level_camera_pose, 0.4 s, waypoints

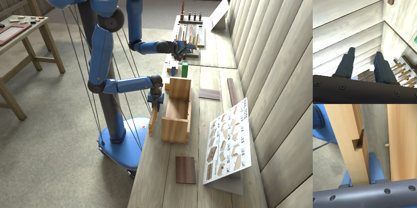R -7 918 906, 0 100 1, 98 0 -17, 20. L 223 656 1190, 85 31 42, -46 81 36, 41. Base. Camera 993, 0 69 72, 100 1 0
R498729476500600501598500483020 L556664548585531542454581536041 B500500500

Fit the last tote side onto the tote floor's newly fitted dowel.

R499729476500600501598500483000 L567683519566570527426565514041 B501500500
